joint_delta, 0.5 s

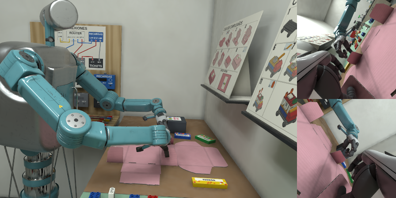R joints 58 26 -56 62 117 -47 -95, 607 -69 56, 35 43 -83, 2 89 46, 27, tips 17 18 106, 16 76 108, 6 44 74. L joints 48 14 -24 61 87 -64 -91, 606 67 54, 34 -43 -84, -1 89 -46, 27, tips 17 -18 106, 16 -76 107, 6 -44 74. Torso joints 290. Base. Camera 532 -1022 450, -2 98 -19, 100 3 4

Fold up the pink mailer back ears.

R460439539420517496381501t500499500i500500500m500500500 L485456514423521528383501t500502500i500501500m500500500
